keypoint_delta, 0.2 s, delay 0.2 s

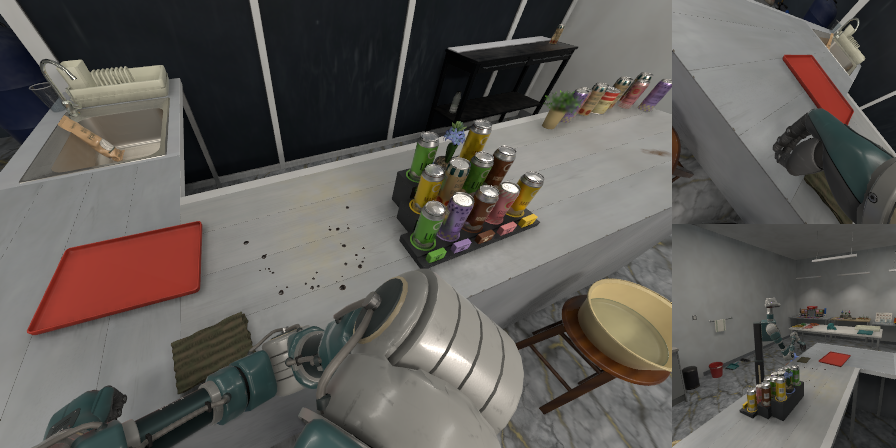R -374 547 33, 0 100 0, -69 0 72, 0, tips 16 42 123, 24 50 125, 6 49 125, -10 41 60, -21 40 55. Base. Head -60 47. Camera 601, 0 73 68, 100 0 0

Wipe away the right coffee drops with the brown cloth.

R501500500502500497496499504t501501499i500498500m500500500r500500499l500500499 B491488375
